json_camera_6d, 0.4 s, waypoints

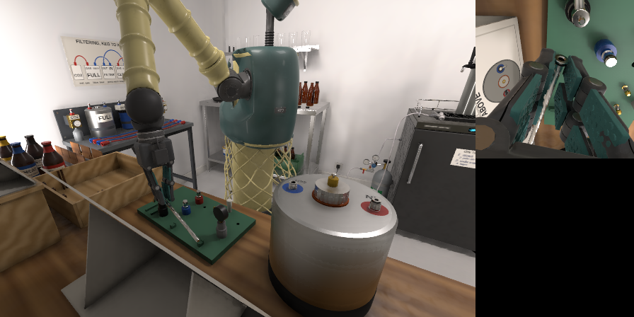R -199 97 578, 10 96 25, 77 -24 59, 12. Camera 1219, -1 -93 -38
{"arm": {"position": [-0.199, 0.097, 0.578], "rotation": [-0.627, -0.135, 0.768, 0.772, -0.239, 0.588], "gripper": 0.012}}

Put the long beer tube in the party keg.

{"arm": {"position": [-0.182, 0.031, 0.547], "rotation": [-0.249, -0.429, 0.868, 0.968, -0.102, 0.228], "gripper": 0.000}}
